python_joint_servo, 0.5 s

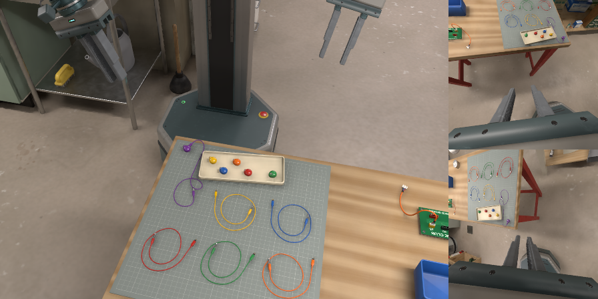R joints 86 26 -75 79 -85 83 -123, 712 -53 182, 4 39 -92, -6 -92 -39, 18. L joints 3 71 13 132 80 -89 37, 473 431 150, 40 -19 -90, -6 -98 17, 44. Torso joints 709. Camera 1413 376 768, -66 -16 -73, -24 97 0
right.servo_j([1.500, 0.446, -1.305, 1.381, -1.476, 1.442, -2.146])
right.gripper.move(0.018)
left.servo_j([0.056, 1.246, 0.235, 2.308, 1.397, -1.557, 0.642])
left.gripper.move(0.044)
torso.move(0.709)

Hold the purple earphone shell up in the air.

right.servo_j([1.400, 0.474, -1.259, 1.412, -1.474, 1.300, -2.160])
left.servo_j([0.571, 1.131, -0.291, 2.239, 1.328, -1.686, 0.709])
